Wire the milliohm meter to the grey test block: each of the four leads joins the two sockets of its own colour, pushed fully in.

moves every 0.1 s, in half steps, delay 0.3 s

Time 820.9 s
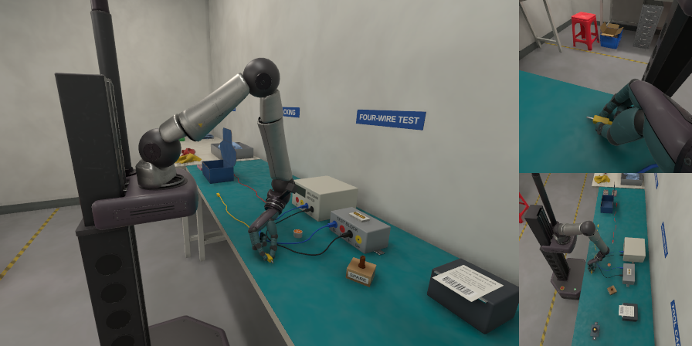C516 R507608412522583449408500461001t515535624i516557626m506544570r490540562l479539555e501485428

Rm500500497r500501497l500500498
hold
hold
R499482497m500500497r499501499l500501499
R501464494
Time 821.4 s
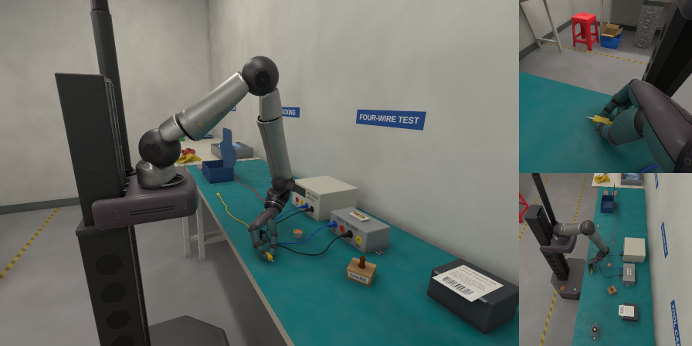C516 R507607412522583449408500461001t515535624i516557626m506544566r490540558l479540553e500484428

R504444480
R512432461m500501499r500502499l500501499
R529428438500496500500
R546430423500490500500
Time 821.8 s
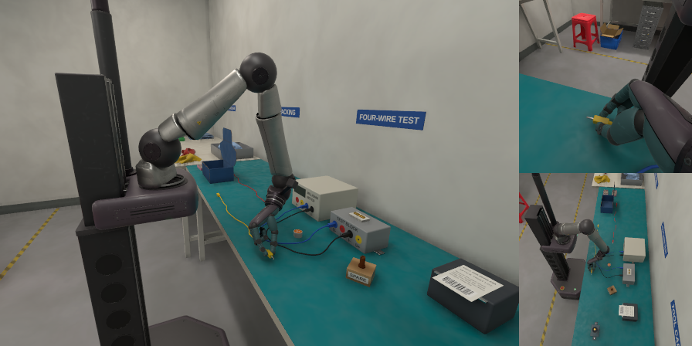C516 R507603412522583449408500461001t515535624i516557626m506544563r490541557l478541551e499482428

R563444425499472502500
R574462438499452502500t502510497i502490497
R579480463500438500500t502512496i502488495
R578490485498432499500t502514496i502486495
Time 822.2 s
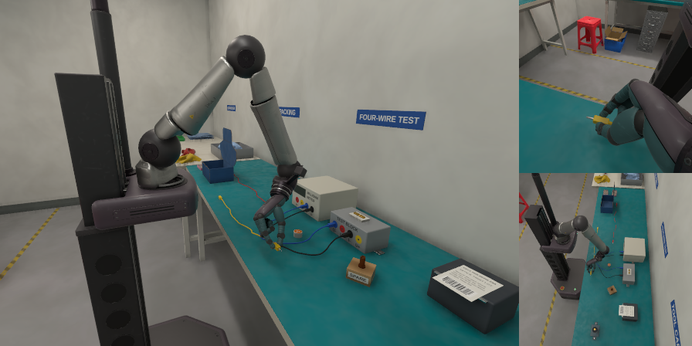C516 R513591402524584450409500458002t515535624i516557626m506545562r490543556l478542551e491473423

R575500504499432497500t502516495i502484494
R570506517499432497500t502518494i503483493
R566510524500430500500t503519493i504481492
R564512530500430500500
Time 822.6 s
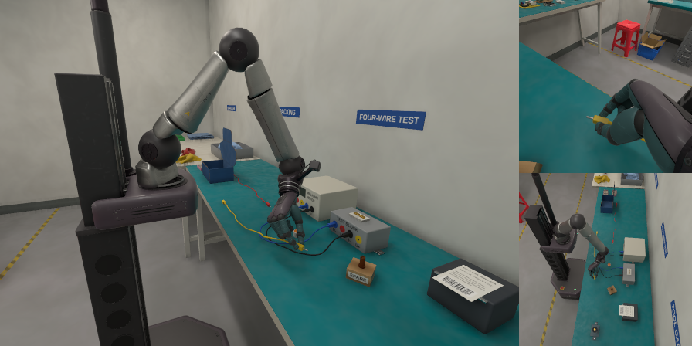C516 R527588396539584461429500429001t515535624i516557625m506545562r490543556l478542551e487469421

R562512533500430500500
R560514537501432498500i497481491e505504496
R560516541501432498500t506518493i495481491e507508492
R560518544501432498500e509512487
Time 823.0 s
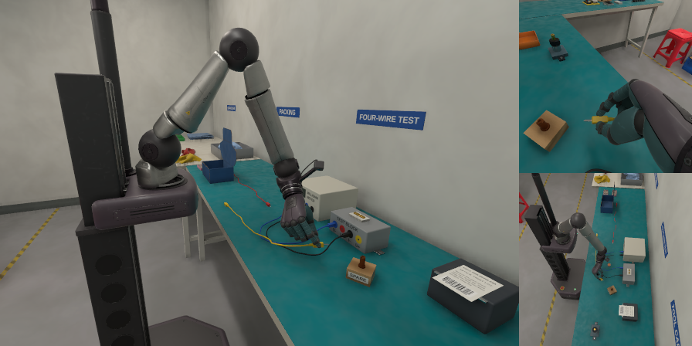C516 R539590400551584480463500407000t514536624i524555626m506545562r490543556l478542551e487469423

R563522548500432500500t509518493
R564524550500436500500
R566528551501448498500
R566530549501462498500t509518493i497480490
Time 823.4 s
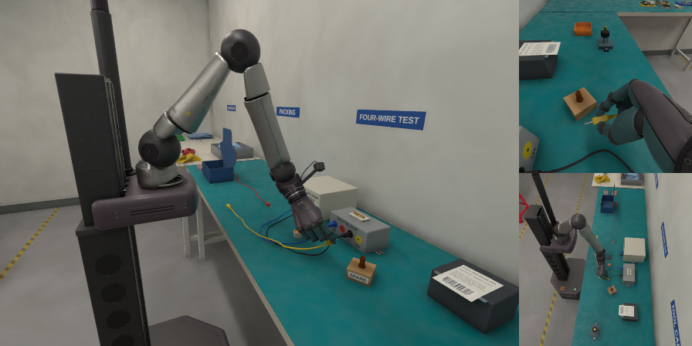C516 R550593408555583502503500400000t513537623i523555625m506545562r490543556l478542551e488470422

R560530541
R548526533
R529516518t505517494i502486495
Rt498512496i501493497
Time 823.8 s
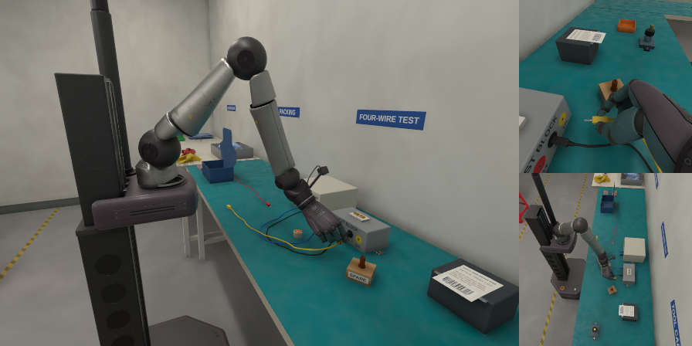C516 R562598417552583517531500405000t516535624i519556625m506545562r490543556l478542551e492474421

Rt496509497i501494498
Rt495508497
Rt497507498i501491497
hold
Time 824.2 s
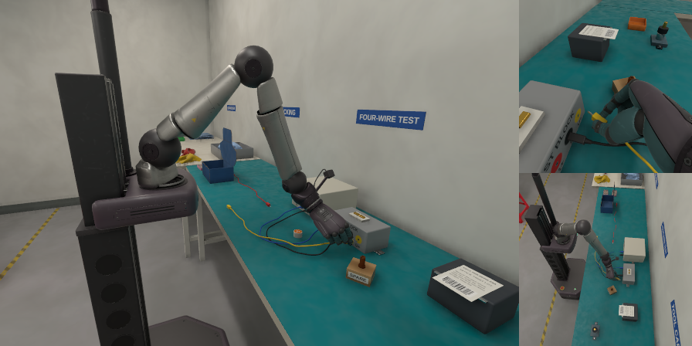C516 R567601421552583518533500406001t521535624i516557625m506545562r490543556l478542551e496479422

hold
hold
R500500500499490502500
R502500501498482504500
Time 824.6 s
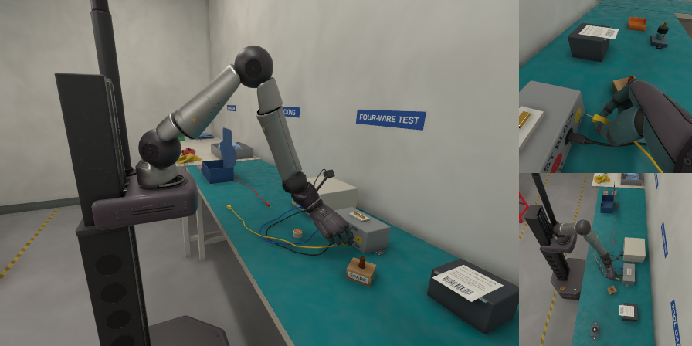C516 R567601421552583519533500406002t517535624i516557625m506545562r490543556l478542551e496479422

R504500500497476505500
R504498500498476504500
R506498501500482504500
R507498504
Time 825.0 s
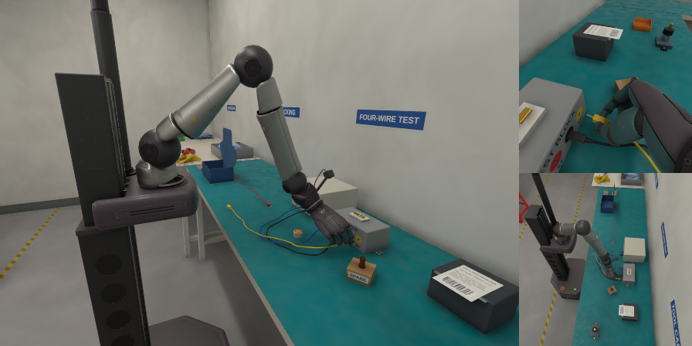C516 R567601421550584521539500408002t517535624i516557625m506545562r490543556l478542551e496479421

R507498504
hold
hold
hold
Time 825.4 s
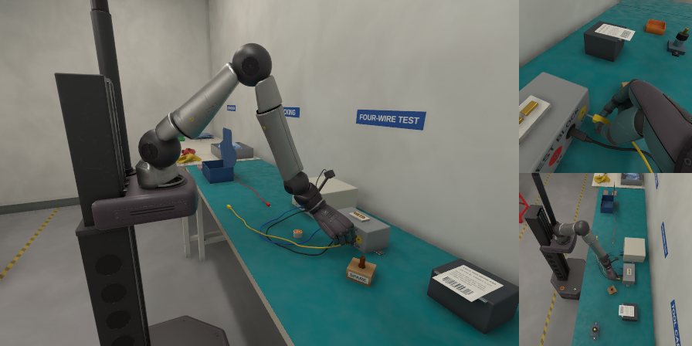C516 R568601421546585525548501412002t517535624i516557625m506545562r490543556l478542551e495478419

R501498498500502496500
R504498500501502494500
R506500501t499509498
R508498502502500496500
R509498505501502498500
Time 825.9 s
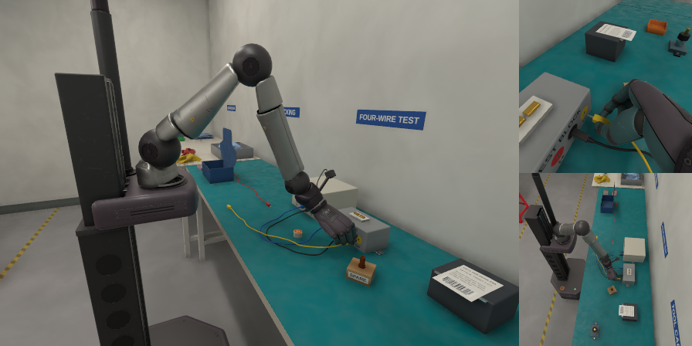C516 R569601422546585525548500412002t517535624i516557625m506545562r490543556l478542551e495478420

R507498504501504498500
R506498506500506500500
R506498506500506500500
R506498506500506500500t501509497i502489497
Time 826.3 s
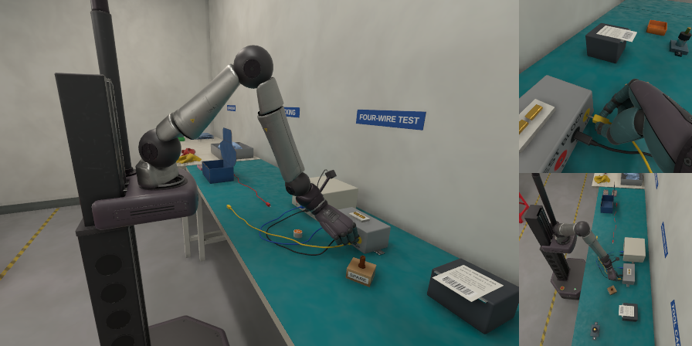C516 R571601422548584526547500412002t516535625i516557625m506545562r490543556l478542551e496479419

R506498506500506500500t501511496i502487496
R506498506t502513495i503485494
R504500505t503515494i503484493
Rt503517494i503482492
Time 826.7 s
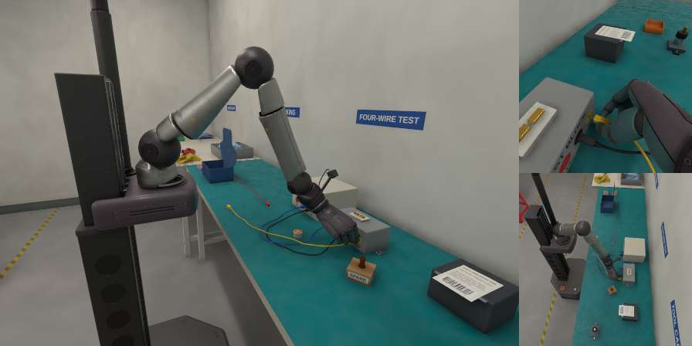C516 R572601422549584524544500410002t515535624i516557626m506545562r490543556l478542551e496480421

Rt504519493i503481492
hold
hold
R502498508t506529488i506472486m500500501l500500501
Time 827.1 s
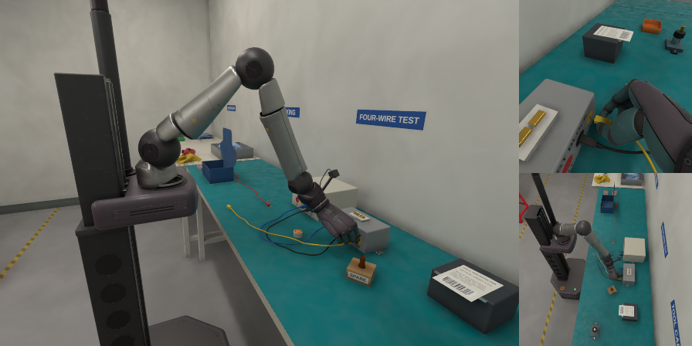C516 R572601423549584523542500409001t514535624i516557625m506545562r490543556l478542551e497480422

R503498511t507536481i508465479
R505498512501500498500t507537481i508464478
R509500514501502498500i508463478
R509500516m500500499l501500500
R509500516500502500500
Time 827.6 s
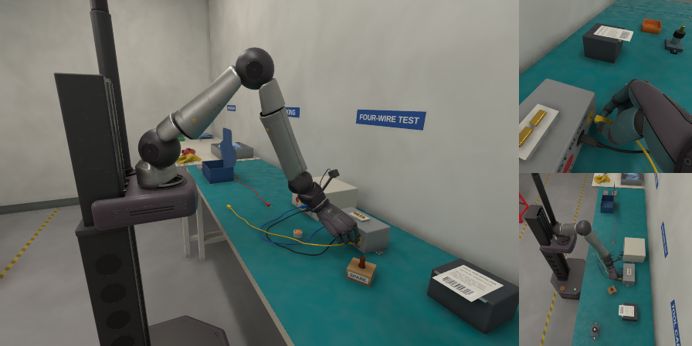C516 R572601423549584523541500409000t514537623i516557625m506545563r490543556l478542551e497480422

R509498516500502500500
R513500518500502500500
R514500521501502498500
R515500522501502498500
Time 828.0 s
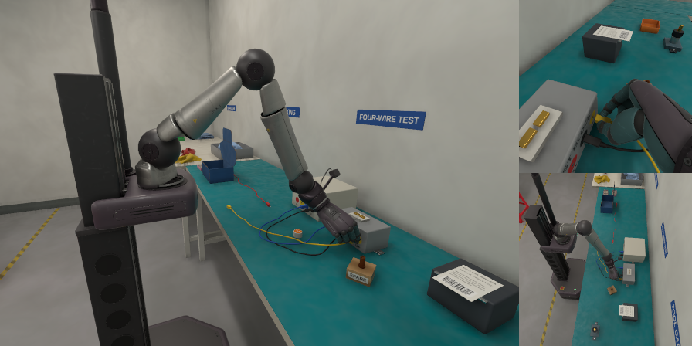C516 R573601424550584521539500408000t514537623i516557625m506545563r490543556l478542551e497480424

R514500524t510534482
R516500525502500501500t508534481
R515500522502500501500
hold
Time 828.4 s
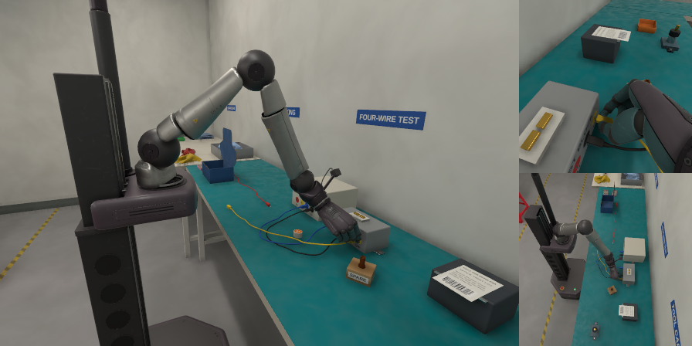C516 R574600424551584519536499407000t511539623i516558626m507545562r490543556l478542551e498481425

R512502520
hold
hold
R505502516t506516493i504477491
